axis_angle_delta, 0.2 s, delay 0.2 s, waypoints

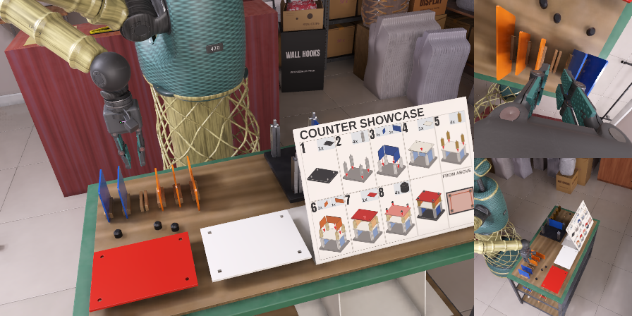R 572 -372 941, -1 1 -100, -16 -99 -1, 24. Camera 1474 -425 1491, -78 29 -56, 39 92 -8

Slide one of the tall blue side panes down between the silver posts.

position: -0.9 -5.2 -1.4; rotation: -0.96 -0.25 -0.11 0.7
